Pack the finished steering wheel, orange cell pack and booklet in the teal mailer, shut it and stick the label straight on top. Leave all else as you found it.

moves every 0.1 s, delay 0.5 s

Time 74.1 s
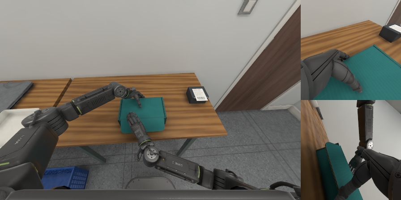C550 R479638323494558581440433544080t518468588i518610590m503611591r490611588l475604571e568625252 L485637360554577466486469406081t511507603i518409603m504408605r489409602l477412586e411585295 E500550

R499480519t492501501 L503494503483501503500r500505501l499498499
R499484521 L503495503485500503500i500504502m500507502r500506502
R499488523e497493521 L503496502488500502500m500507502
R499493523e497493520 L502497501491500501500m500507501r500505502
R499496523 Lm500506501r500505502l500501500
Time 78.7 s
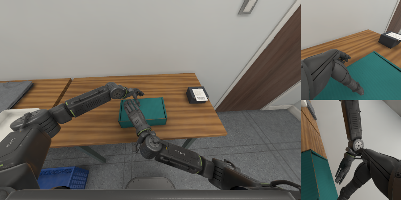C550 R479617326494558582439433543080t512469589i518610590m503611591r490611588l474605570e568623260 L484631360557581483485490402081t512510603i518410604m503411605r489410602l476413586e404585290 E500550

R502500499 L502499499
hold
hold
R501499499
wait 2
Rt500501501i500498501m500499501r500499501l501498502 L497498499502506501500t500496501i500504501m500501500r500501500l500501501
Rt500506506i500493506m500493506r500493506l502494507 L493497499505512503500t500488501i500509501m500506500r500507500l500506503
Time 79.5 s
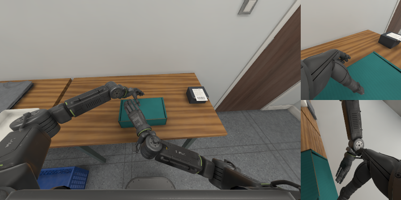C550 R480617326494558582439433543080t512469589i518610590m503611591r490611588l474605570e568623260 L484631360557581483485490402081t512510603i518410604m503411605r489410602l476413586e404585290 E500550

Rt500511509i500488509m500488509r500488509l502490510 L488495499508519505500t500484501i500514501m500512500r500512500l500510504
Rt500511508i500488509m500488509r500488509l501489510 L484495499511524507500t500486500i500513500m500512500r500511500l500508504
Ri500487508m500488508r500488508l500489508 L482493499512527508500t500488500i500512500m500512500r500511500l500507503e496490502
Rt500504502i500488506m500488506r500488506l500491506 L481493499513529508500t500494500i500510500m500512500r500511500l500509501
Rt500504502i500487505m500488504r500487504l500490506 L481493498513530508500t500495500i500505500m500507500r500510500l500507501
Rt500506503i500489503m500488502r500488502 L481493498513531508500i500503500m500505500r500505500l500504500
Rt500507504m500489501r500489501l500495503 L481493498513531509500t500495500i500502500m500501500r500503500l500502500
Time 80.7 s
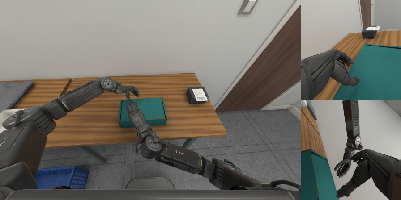C550 R480617326494558582439433543080t512486602i518582605m503582605r490582602l476582589e568623260 L472628360531592478435504424041t512487604i518434605m503433605r489433602l477431592e402581291 E500550

Rt500511500i500495500m500496500r500496500l500496500 L480494497513531509500
Rt500511500i500497500l500496500 L481494497513530509500
Rt500501500i500499500m500499500 L483494497511527508500e501490505
R502499500t501511499i500492499m500496499 L486495498509522507500
R509495504500501501500t500502500i500499500m500499500 L491496498506515504500
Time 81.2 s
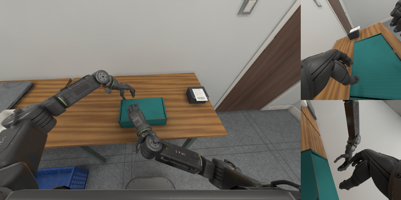C550 R480617326494558582439433543050t512503605i517566605m504565605r490565602l477569592e568623260 L464626360513598487410506457039t512486604i518435605m503434605r489433602l477432592e403579292 E500550

R519491510500502503500t500505500
R536493520500503506500
R551498529501504508500e540487499 L500499499
R562503535501504509500
R566505538501504510500
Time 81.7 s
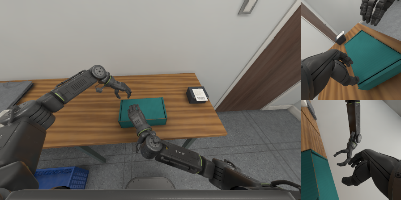C550 R480617326494558582440433543033t513515604i517559605m504561605r490564602l477565592e568623260 L457624359501600499400501490040t512487604i518435605m503434605r489433602l477432592e403576293 E500550

R568506538500504510500
R568506538500505510500
R568506538500505510500e532485491
R568506539501505510500e526487491
R568506539501505510500e520489492
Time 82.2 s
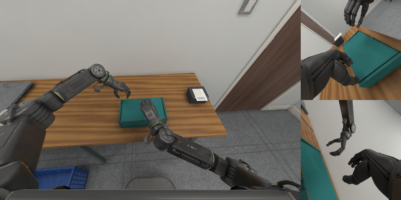C550 R498616337492557582448427545033t513516605i517562605m504562605r490564602l477565592e582618259 L456624359500600500400500493040t512487604i518435605m503434605r489433602l477432592e403576293 E500550

R568507539501505510500
R567507538500505510500
R567506538500505510500
R568506536500505510500
R569506533501505510500
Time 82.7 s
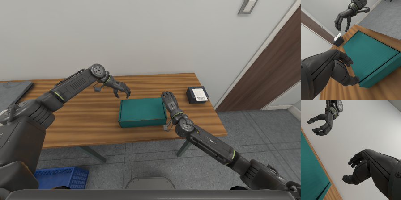C550 R524619353489555583462421548033t513516605i517562605m504562605r490564602l477565592e594612255 L456624359500600500400500493040t512487604i518435605m503434605r489433602l477432592e402576293 E500550

R572512519500506511500e433540484
R574519502499506511500
R572524481500506511500
R568524466501506510500
R563525459502506510500
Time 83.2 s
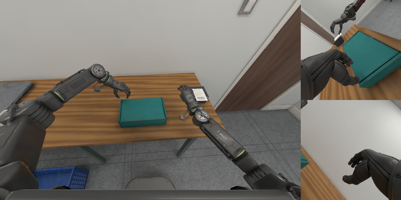C550 R550620368486552584476416548033t513516605i517562605m504562605r490564602l477565592e592615252 L456624359500600500400500493040t512487604i518435605m503434605r489433602l477432592e402576293 E500550

R556528458502506509500
R540534468
R523537481502503504500e486504498 L500500499
R509529491e490502504
hold
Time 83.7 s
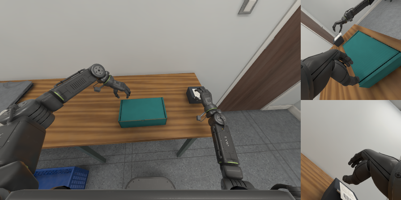C550 R577628363484551585491414550033t513516605i517562605m504562605r490564602l477565592e573625242 L456624359500600500400500493040t512487604i518435605m503434605r489433602l477432592e402576293 E500550

R501507498
hold
R500500499
hold
hold
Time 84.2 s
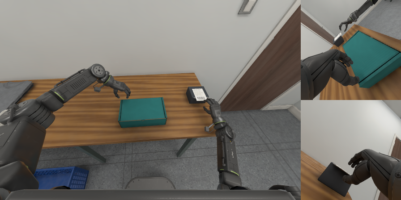C550 R587640355484548586498412548033t513516605i517562605m504562605r490564602l477565592e569627240 L456624359500600500400500493040t512487604i518435605m503434605r489433602l477432592e402576293 E500550

hold
hold
hold
R500499500
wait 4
Re508498498
Re520495494
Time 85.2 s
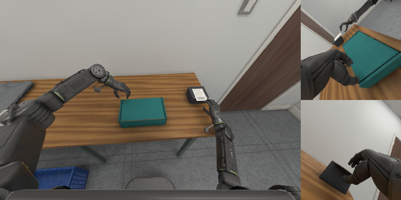C550 R587641356484548586498412548033t513516605i517562605m504562605r490564602l477565592e568627240 L456624359500600500400500493040t512487604i518435605m503434605r489433602l477432592e402576294 E500550

R500499499e530492492
Re535489492
Re536487493
Re534486496
Re532486498
Re530485500
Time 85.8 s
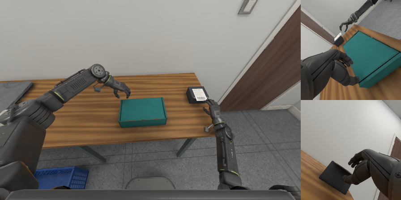C550 R587640356484548586498412548033t513516605i517562605m504562605r490564602l477565592e573626239 L456624359500600500400500493040t512487604i518435605m503434605r489433602l477432592e402576293 E500550

Re529485501
Re529484503
Re528483505
R500499499e528481506
Re528479509
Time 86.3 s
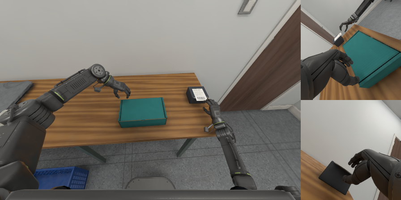C550 R587640356485548586498412548033t513516605i517562605m504562605r490564602l477565592e586621237 L456624359500600500400500493040t512487604i518435605m503434605r489433602l477432592e402576294 E500550

Re528477511
R500500499e529475513
Re528473517
Re528470520
Ri500499500m500499500r500499500e526468523
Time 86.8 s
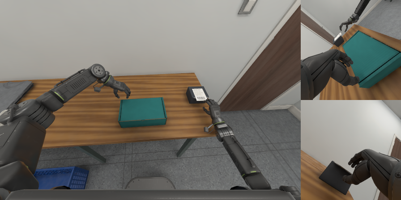C550 R587640356484548586498412548033t513516605i517562605m504562605r490564602l477565592e597614238 L456624359500600500400500493040t512487604i518435605m503434605r489433602l477432592e402576294 E500550

R502500503t500505500i500495500m500495500r500495500l500496500e518475523
R503500509r500495500e508485522
R502500516t500505500i500495500m500495500r500494500l500496500e499496520
R501499520t500505500i500495500m500495500r500494500l500496500e493502519
R498499522t500505500i500495500m500495500r500494500l500495500
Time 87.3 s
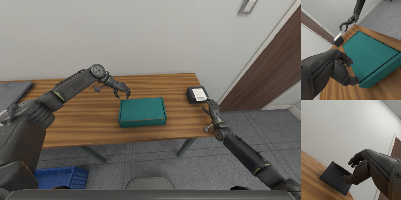C550 R586640356484548587498412548033t513516605i517562605m504562605r490564602l477565592e607604244 L456624359500600500400500493040t512487604i518435605m503434605r489433602l477432592e402576294 E500550

R497498522t500505500i500494500m500495500r500494500l500495500
R496499518t500505500i500494500m500495500r500494500l500495500
Rt500505500i500494500m500495500r500494500l500495500
R498499505t500505500i500494500m500495500r500494500l500494500
Rt500505500i500494500m500494500r500494500l500494500
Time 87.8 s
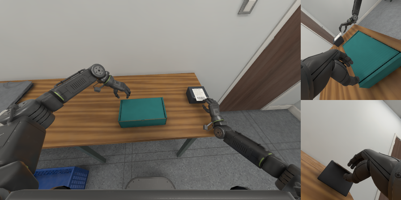C550 R587641361484548586498412548020t513523605i517555605m504555605r490555602l477559592e608601252 L456624359500600500400500493040t512487604i518435605m503434605r489433602l477432592e402576293 E500550

Rt500506500i500494500m500494500r500495500l500494500
Rt500506499r500499499l500494500
R500498499t500506498m500498499r500498499l500493500
R500496498t501513495i500495498m500497497r500497499l500493500
R500492496t502519492i499492496m500495496r500498499
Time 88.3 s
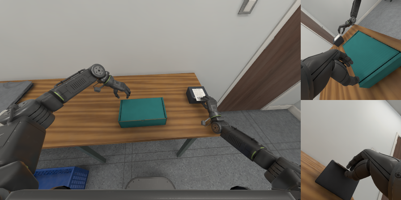C550 R586641366484548586498412548004t513530605i517546606m504547606r490546603l477551592e606602255 L456624359500600500400500493040t512487604i518435605m503434605r489433602l477432592e402576293 E500550

R500487493t502519492i499490496m500494497r500497499
R500482489t502519492i499490496
R500476483t502518493
R500467482r501497499
R500460483m501495498l500500499
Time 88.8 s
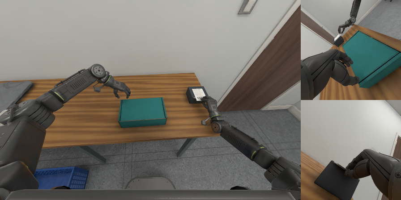C550 R586640366484548586498412548000t513532605i518543606m503545605r489544603l477541592e606601255 L456624359500600500400500493040t512487604i518435605m503434605r489433602l477432592e402576293 E500550

R490457485501499500500e517482483
R475458486502499500500e510490486
R456468486503499500500e499504491
R440480486505499500500
R429490486506499501500
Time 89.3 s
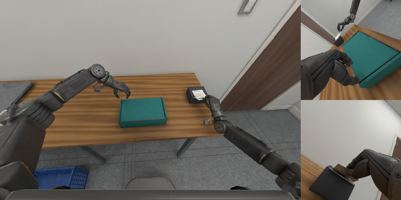C550 R586632362485548586499413548000t513534604i518541605m503544605r490541601l477539592e612597248 L456624359500600500400500493040t512487604i518435605m503434605r489433602l477432592e402576294 E500550

R424496486506499501500
R422498486506499501500
R422499486506498500500
R422498486506498500500
R422499486506498500500e455532508
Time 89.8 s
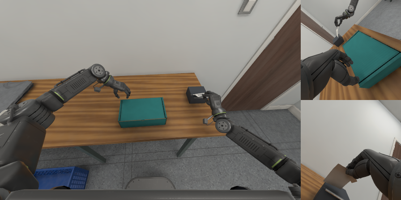C550 R573619357484545588498411546000t513534604i518541605m504544605r490540601l477539591e611599244 L456624359500600500400500493040t512487604i518435605m503434605r489433602l477432592e402576294 E500550

R422498486506499501500e452530509
R422498486506499501500e450527510
R422498486506499501500
R422499485506498500500
R422499485506498500500
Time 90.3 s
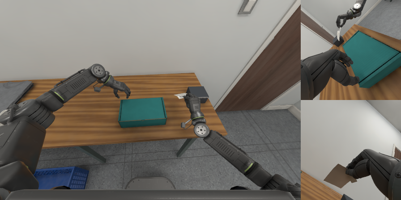C550 R543619352483538591498408539000t513534604i518541605m504544605r490540601l477539591e596614245 L456624359500600500400500493040t512487604i518435605m503434605r489433602l477432592e402576294 E500550

R423499486506498500500
R428499487506498500500e451509517
R438499488505499500500e458504517
R455499491504499500500
R474499494t503518493m500494497
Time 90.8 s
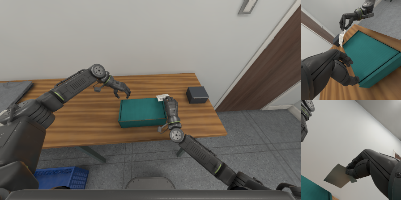C550 R513619347482531593498405531000t513534604i518541605m504544605r490540601l477539591e575624248 L456624359500600500400500493040t512487604i518435605m503434605r489433602l477432592e403576293 E500550

hold
hold
hold
hold
hold
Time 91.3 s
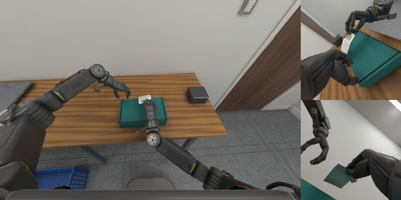C550 R489618343481524595498403524000t513534604i518541605m504544605r490540601l477539591e560626253 L456624359500600500400500493040t512487604i518435605m503434605r489433602l477432592e403576293 E500550

hold
R502500499
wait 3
R501499499500501501500 L502499499
R500499498500504504500 L506499501500499501500
R500501498500506506500 L511500502
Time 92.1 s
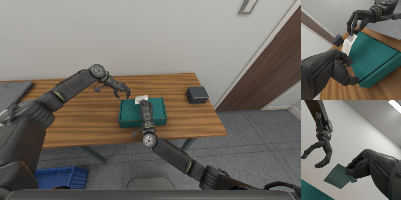C550 R487618343480524595498403524000t513534604i518541605m503544605r490540601l477539591e559626253 L456624359500600500400500493040t512487604i518435605m503434605r489433602l477432592e403576293 E500550

R500507498502506506500 L519501502
R500514498503504504500 L526502501
R500517498503502502500 L535502499
R501518496 L541503498
R501518493497500500500 L543503497
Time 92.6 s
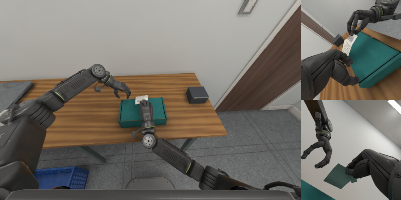C550 R487618343482524596501403524000t513534604i518541605m503544605r490540601l477539591e557627253 L458625360500600500400500493040t512487604i518435605m503434605r489433602l477432592e404576294 E500550

R502520490492500500500 L541504497
R502522488485500500500t504518492 L534504497
R502523488482499500500 L526504498
R501517490485499500500
R501510494490499500500 L508501499
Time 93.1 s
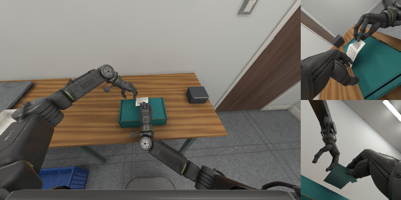C550 R487624342485521597505403522000t513534604i518541605m503544605r490540601l477539591e555627253 L470626360499600499400499492040t512487604i518435605m503434605r489433602l477432592e410577297 E500550

hold
hold
hold
hold
L509503498
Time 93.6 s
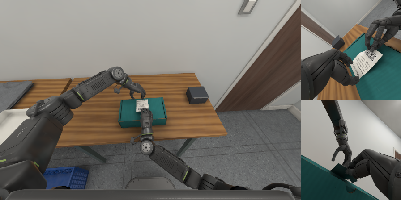C550 R487633338484538591505408539000t513534604i518541605m503543605r490540601l477539591e555628246 L479627360499600499400499492040t512487604i518435605m503434605r489433602l477432592e415579300 E500550

L516507497
L519512497e512503504
Rr500498499 L517515497
L511516498
L506516499
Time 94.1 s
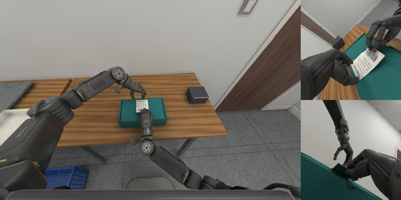C550 R487633338484540590505409541000t513534604i518541605m503543605r490541602l477539591e555628245 L480628360500600500400500492040t512487604i518435605m503434605r489433602l477432592e415579300 E500550

L502514499
L501512499
L501507499
hold
hold
